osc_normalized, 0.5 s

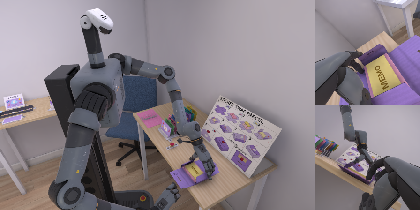R 358 -240 3, 52 59 -62, 54 34 77, 17, tips 17 23 108, 26 70 109, 6 44 75, -13 40 66. L 516 -105 19, -4 -2 -100, -52 86 1, 96, tips 16 29 114, 32 -134 106, 6 -97 125, -17 -99 121. Base. Camera 300 -827 852, 0 86 -50, 100 -3 -5

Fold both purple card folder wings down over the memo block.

[0.089, 0.022, -0.142, 0.027, -0.030, 0.014, 0.65, 0.000, 0.000, 0.000, 0.000, 0.000, 0.000, 0.000, 0.000, 0.000, 0.000, 0.000, 0.000, 0.002, 0.003, -0.010, 0.000, 0.000, 0.000, -1.00, -0.003, 0.023, -0.013, -0.003, 0.018, 0.012, 0.000, -0.036, -0.004, 0.000, 0.000, 0.000, 0.000, 0.000, 0.000]
